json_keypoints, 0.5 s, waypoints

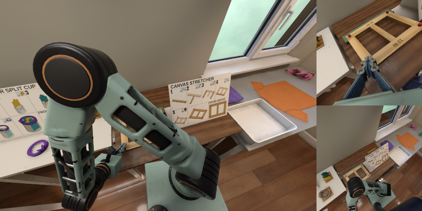R 221 281 48, 70 -22 -68, -30 -95 0, 0. Base. Camera -4 122 642, 63 -10 -77, -16 -99 0
{"arm": {"points": [137.1, 307.4, 129.4, 224.4, 290.2, 48.3, 218.4, 271.1, 48.3]}, "base": [0.0, 0.0, 0.000]}

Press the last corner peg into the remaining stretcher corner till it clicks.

{"arm": {"points": [109.8, 322.0, 210.2, 206.6, 337.1, 128.2, 180.2, 253.6, 128.4]}, "base": [-0.4, -0.1, 0.000]}
